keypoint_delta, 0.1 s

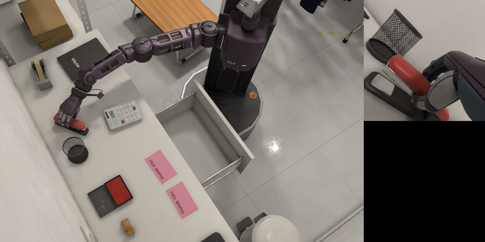R -380 1358 605, -27 87 -42, -37 -50 -78, 27, tips 13 20 104, 17 58 105, 3 60 105, -11 59 102, -24 56 92. Camera 2203, 5 91 42, 100 -6 0

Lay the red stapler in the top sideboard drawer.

R503488500495492488506507513t502522493i500486496m500492498r500496499l500498500
